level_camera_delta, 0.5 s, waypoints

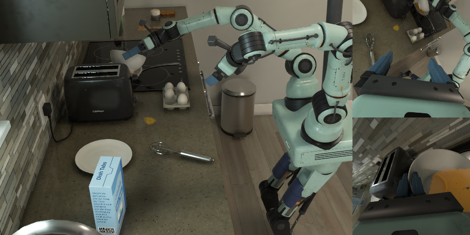R -230 744 1675, -87 36 -33, -17 41 90, 14. L 122 617 1258, -35 67 66, 58 -40 71, 94. Camera 924, -1 53 85, 100 2 0

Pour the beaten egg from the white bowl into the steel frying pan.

R618516499539475494486 L500500500
